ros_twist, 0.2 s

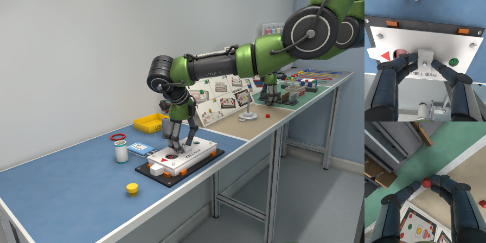R 291 -476 870, -2 5 -100, -50 86 5, 19, tips 0 -18 146, 12 19 147, -12 18 147. L 527 158 902, 1 2 -100, -42 -91 -3, 25, tips 0 21 144, 12 -22 146, -12 -22 146. Base. Camera 289 857 1248, 30 -89 -34, -95 -31 -5

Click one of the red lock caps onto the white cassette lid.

right_twist: {linear: {x: 0.000, y: 0.000, z: 0.000}, angular: {x: 0.00, y: 0.00, z: 0.00}}
right_gripper: {position: 0.011}
right_thumb: {thumb_x: 0.000, thumb_y: 0.042, thumb_z: 0.000}
right_index: {index_x: 0.000, index_y: -0.040, index_z: 0.000}
right_middle: {middle_x: 0.000, middle_y: -0.041, middle_z: 0.002}
left_twist: {linear: {x: 0.000, y: 0.000, z: 0.005}, angular: {x: 0.00, y: 0.00, z: 0.00}}
left_gripper: {position: 0.029}
left_thumb: {thumb_x: 0.000, thumb_y: 0.023, thumb_z: 0.000}
left_index: {index_x: 0.000, index_y: -0.023, index_z: 0.001}
left_middle: {middle_x: 0.000, middle_y: -0.023, middle_z: 0.001}
cmd_vel: {linear: {x: 0.000, y: 0.000}, angular: {z: 0.00}}
